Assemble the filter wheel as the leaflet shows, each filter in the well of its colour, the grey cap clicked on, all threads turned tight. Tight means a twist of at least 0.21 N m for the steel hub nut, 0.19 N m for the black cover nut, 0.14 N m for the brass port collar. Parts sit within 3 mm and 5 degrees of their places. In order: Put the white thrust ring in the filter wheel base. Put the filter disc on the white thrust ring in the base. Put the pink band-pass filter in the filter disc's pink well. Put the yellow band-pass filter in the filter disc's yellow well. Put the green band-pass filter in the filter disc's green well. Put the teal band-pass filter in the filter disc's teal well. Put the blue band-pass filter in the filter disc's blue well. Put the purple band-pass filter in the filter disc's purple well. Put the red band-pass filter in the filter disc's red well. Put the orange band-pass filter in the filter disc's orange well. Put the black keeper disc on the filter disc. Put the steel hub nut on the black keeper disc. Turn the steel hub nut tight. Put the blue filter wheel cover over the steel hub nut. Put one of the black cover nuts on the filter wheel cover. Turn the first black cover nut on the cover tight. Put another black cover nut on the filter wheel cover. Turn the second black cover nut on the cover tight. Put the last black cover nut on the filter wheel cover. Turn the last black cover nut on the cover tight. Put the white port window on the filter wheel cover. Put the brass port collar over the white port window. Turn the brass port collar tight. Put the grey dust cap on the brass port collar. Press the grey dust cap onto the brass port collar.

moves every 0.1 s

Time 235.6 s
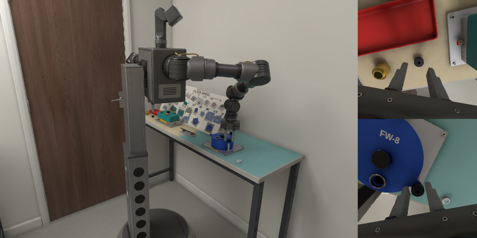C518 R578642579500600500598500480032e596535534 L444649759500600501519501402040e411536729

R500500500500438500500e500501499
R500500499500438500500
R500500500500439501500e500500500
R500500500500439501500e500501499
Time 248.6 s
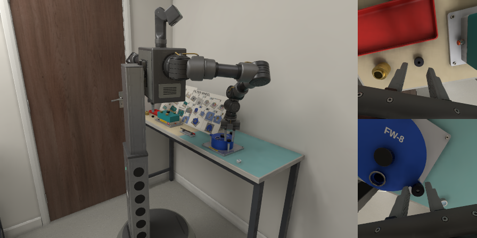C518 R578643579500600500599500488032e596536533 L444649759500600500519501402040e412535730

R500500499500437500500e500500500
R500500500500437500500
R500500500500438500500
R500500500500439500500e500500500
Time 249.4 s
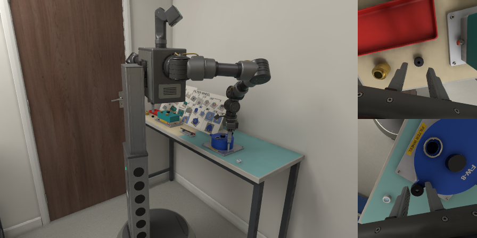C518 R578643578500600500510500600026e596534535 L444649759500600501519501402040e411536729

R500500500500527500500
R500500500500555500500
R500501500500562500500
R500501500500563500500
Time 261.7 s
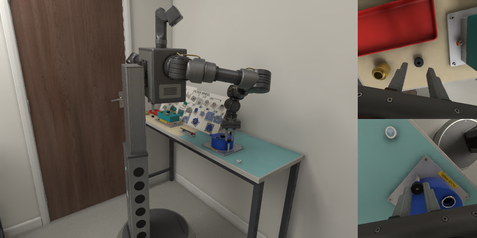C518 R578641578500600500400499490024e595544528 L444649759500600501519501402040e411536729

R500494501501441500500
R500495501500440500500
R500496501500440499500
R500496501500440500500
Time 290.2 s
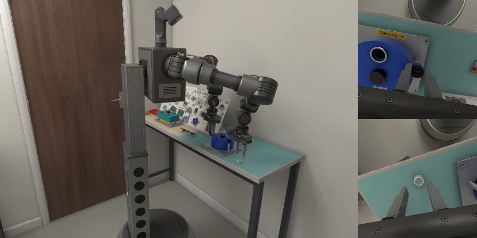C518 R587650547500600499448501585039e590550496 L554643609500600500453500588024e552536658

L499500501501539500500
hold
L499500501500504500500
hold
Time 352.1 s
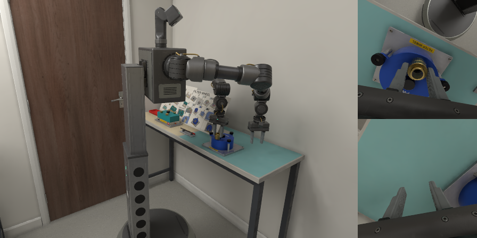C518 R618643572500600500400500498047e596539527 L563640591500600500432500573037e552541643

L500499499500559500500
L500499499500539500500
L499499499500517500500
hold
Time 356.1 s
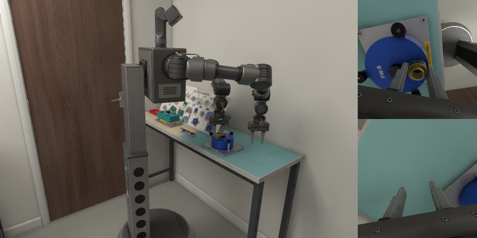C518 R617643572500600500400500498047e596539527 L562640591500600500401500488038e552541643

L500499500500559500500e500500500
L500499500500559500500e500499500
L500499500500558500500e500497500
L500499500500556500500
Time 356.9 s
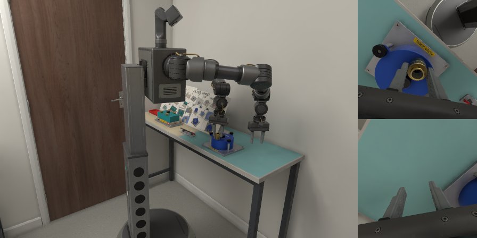C518 R617643572500600500400500498047e596539527 L562640591500600500411500545038e552541643

hold
L500500500500499500510
L500500500500499500508
hold
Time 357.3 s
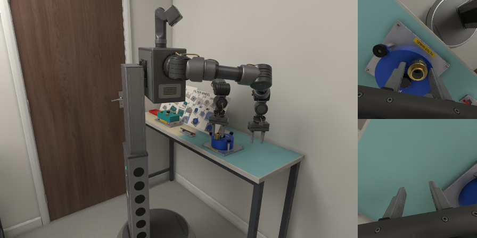C518 R617643572500600500400500498047e596539527 L563640591500600500410500545046e552541643

hold
L499500500500497500500
L499500500500486500500
L500500500500473500500
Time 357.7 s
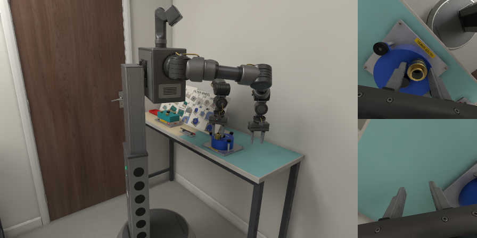C518 R617643572500600500400500498047e596539527 L562640591500600500406500534046e552542643

L500500500500466500500
L500500500500469500481
L500500500500488500500
L500499501500507500500
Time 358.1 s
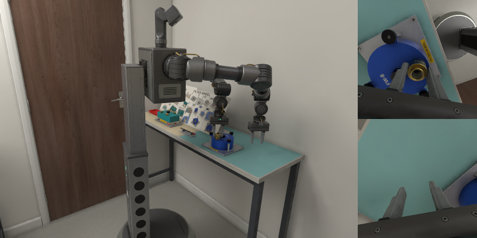C518 R617643572500600500400500498047e596539527 L562640591500600500400500505038e552545644

L500499500500519500500
L500499500500522500500
L500499500500523500500
L500499500500521500500
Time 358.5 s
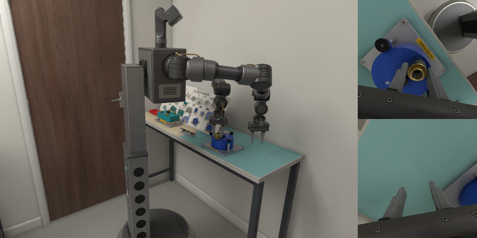C518 R617643572500600500400500498047e596539527 L562640591500600500405500532038e552543643

L500499500500517500500
L500500500500512500500
L500500500500508500500
L500500501500508500500
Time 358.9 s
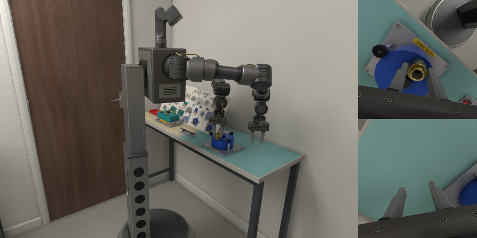C518 R617643572500600500400500498047e596539527 L562640591500600500411500546038e552541643

L500500501500508500500
L500500500500508500500
L500500500500508500500
L500500499500509500500
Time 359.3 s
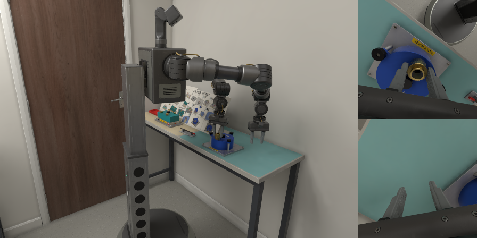C518 R617643572500600500400500498047e596539527 L562640591500600500416500554038e552540643

L500500500500508500500e500501500
L500500500500508500500
L500500500500507500500e499507504
L500500500500509500500
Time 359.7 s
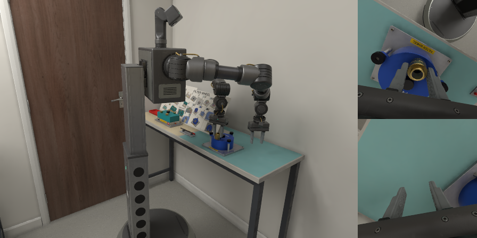C518 R617643572500600500400500498047e596539526 L562640591500600500421500562038e552541643

L500500500500514500500
L500500500500518500500
L500500500500517500500
L500499500500512500500
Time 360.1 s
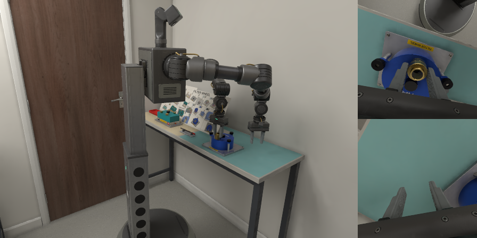C518 R617643572500600500400500498047e596539527 L562640591500600500435500576038e552541643

L500499500500509500500
L500499500500507500500
L500500500500507500500
L500500500500509500500
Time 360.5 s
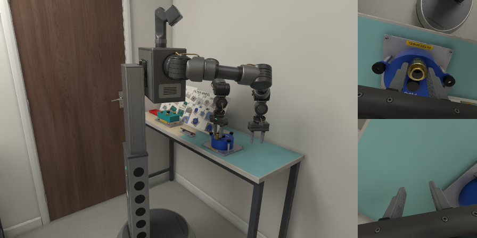C518 R617643572500600500400500498047e596539527 L562640591500600500442500582038e552540642

L500500500500514500500
L500500500500518500500
L500500500500516500500
L500499500500512500500
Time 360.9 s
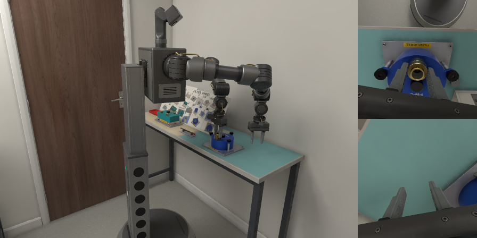C518 R617643572500600500400500498047e596539527 L563640591500600500459500591038e553538642

L499499499500508500500
L499499499500507500500
L499499499500508500500
L500499500500508500500
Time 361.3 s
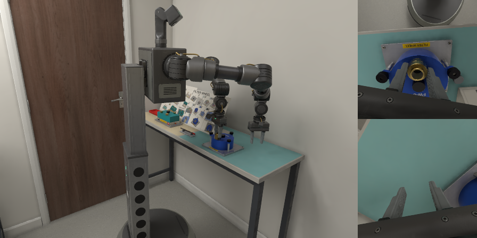C518 R617643572500600500400500498047e596539527 L562640591500600500468500595038e553537641

hold
hold
L500500500500501500510
L500500500500501500505
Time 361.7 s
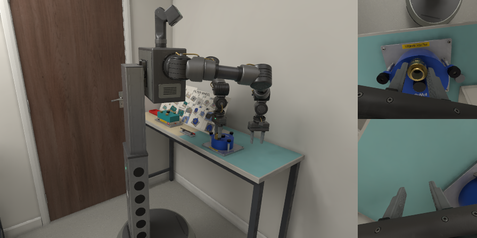C518 R617643572500600500400500498047e596539527 L562640591500600500470500596046e553537641

R500499500 L500498500
R498491502 L500489500
R494483506 L498479501
R485480517 L493472506
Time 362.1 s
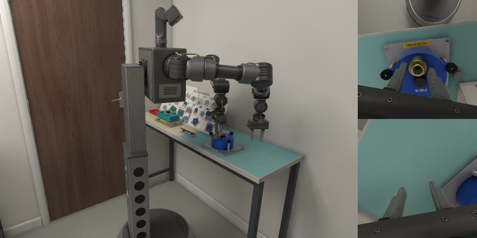C518 R616639574500600500400500498047e596537526 L562635591500600500471500596043e553534641

R475483527 L485474512500500500495
R467490537 L473485522
R463496542 L464499530
R460500544e496502535 L457509535
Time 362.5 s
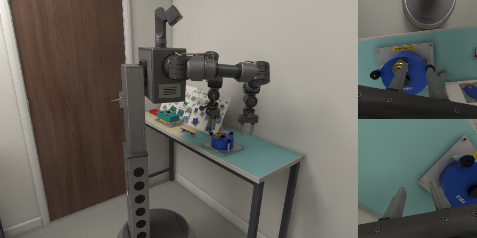C518 R603636587500600500400500498047e596536534 L551631600500600500471500596038e553529650

R460500544 L455512536
R461500544 L454513537
R460500543 L454513537
R460500543 L454514537
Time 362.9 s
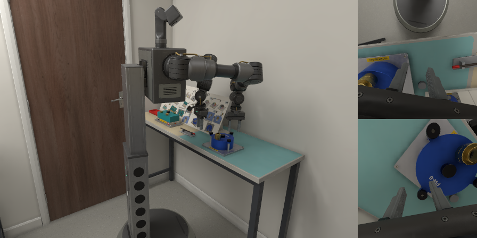C518 R588636604500600499400500498047e593538549 L533636614500600500471500596038e552534661

R460500543 L454514536
R461501544e482504547 L454514536
R462501543 L457513534
R462503542 L464510528
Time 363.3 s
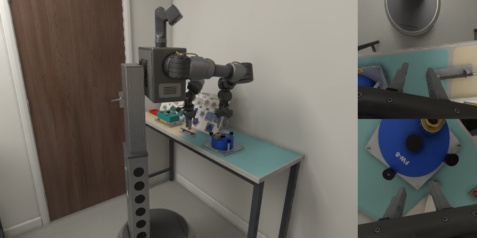C518 R572636621500600499400500498047e586539566 L516641627500600500471500596038e549542670

R465508538 L475507520
R473521529 L487503510
R482532519
R490535509
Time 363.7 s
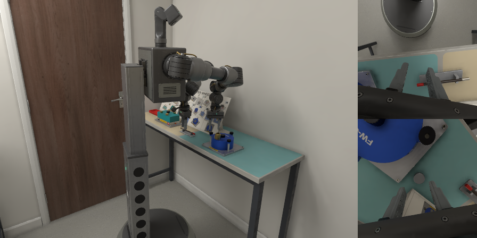C518 R562645631500600499400500498047e577547579 L511642631500600500471500596038e548547673

R496527504 L501500499
R499515501
hold
hold
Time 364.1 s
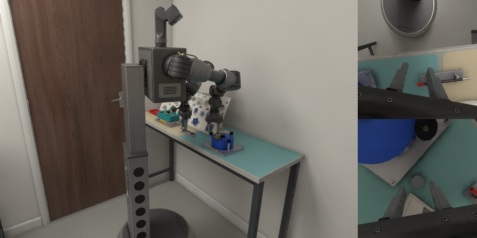C518 R562651632500600499400500498047e575552581 L511642631500600500471500596038e548547673

hold
hold
hold
R501507500
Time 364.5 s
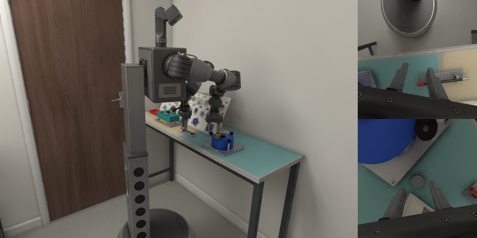C518 R562651632500600500400500498047e575552581 L511642631500600500471500596038e548547673

R501515501
R500521502
R500522501
R499521500
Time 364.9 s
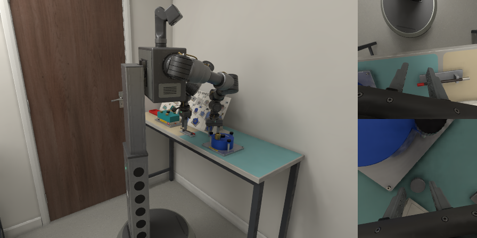C518 R562658632500600499400500498047e572557582 L511642631500600500471500596038e548547673

R500516500
R500510500
hold
hold
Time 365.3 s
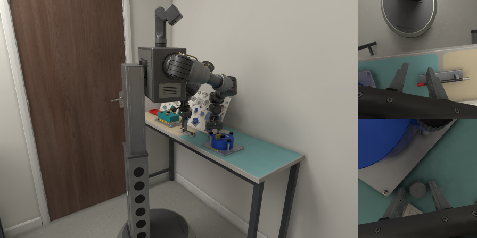C518 R562662632500600500400500498047e571560582 L511642631500600500471500596038e548547673

R500499500500500499474
hold
hold
hold
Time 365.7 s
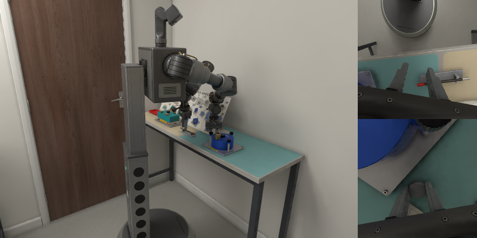C518 R562662632501600500400501498032e571560582 L511642631500600500471500596038e548547673

hold
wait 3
R499490500
R499478500
R500462499
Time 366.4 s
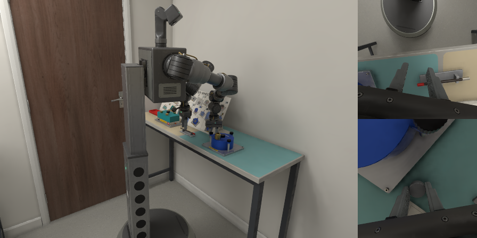C518 R562658633501600500400501498031e572558582 L511642631500600500471500596038e548547673

R500450498
R501445493
R500448487e519463485
R500461479500500501500e519469481
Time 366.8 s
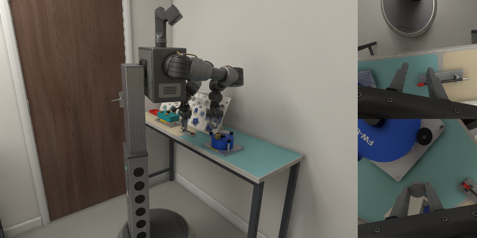C518 R562639630501600500400501498031e579545578 L511642631500600500471500596038e548547673

R500476471e518472478
R501488459e519480471
R501494448
R500495442
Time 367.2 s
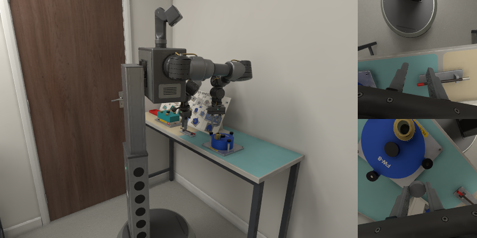C518 R562632616500600500400500498031e587537567 L511642631500600500471500596038e548546673

R500495442
R500496447
R500499454
R499504470
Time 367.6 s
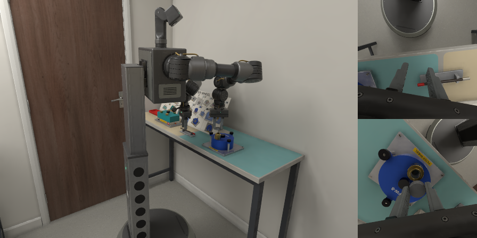C518 R563630595500600501400500498031e593536549 L511642631500600500471500596038e548547673

R499508485
R500508495
hold
hold
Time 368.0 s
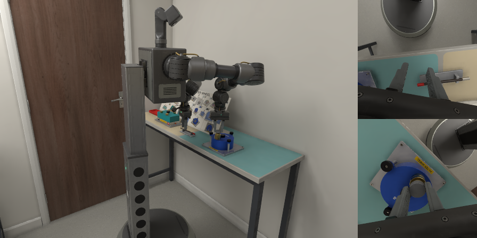C518 R563633591500600500400500498031e594538546 L511642631500600500471500596038e548547673

hold
hold
R499501502
R499502503
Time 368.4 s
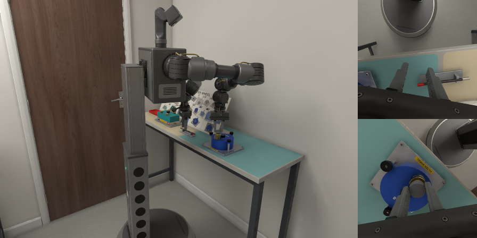C518 R563633591500600500400500498031e594538546 L511642631500600500471500596038e548547672

R499504503
R500505501
R500506500
R500506499
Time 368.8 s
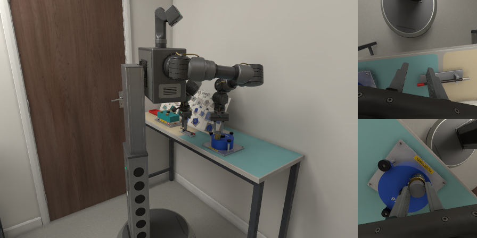C518 R562635592500600500400500498031e593540547 L511642631500600500471500596038e548547672

R500507499
R500509499
R500500500
hold
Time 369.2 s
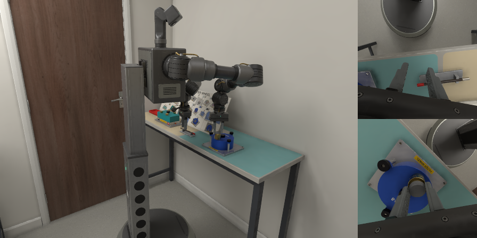C518 R562635592500600500400500498031e593540547 L511642631500600500471500596038e548547673

hold
hold
hold
R500499500
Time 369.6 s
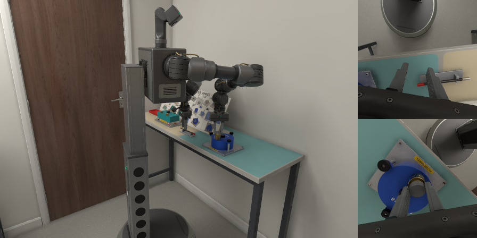C518 R562635592500600500400500498031e593540547 L511642631500600500471500596038e548547673

hold
R500496499
R500492499
hold
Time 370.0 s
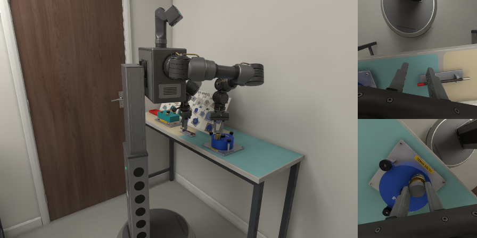C518 R563633592500600500400500498031e594539546 L511642631500600500471500596038e548547672

R499496500
hold
R500500500
hold
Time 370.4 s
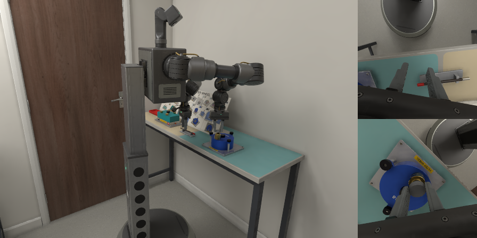C518 R562633592500600500400500498031e594538546 L511642631500600500471500596038e548547672

R500501500501500500500
R500500500503500500500
R500501500507500500500
R500501499510500500500
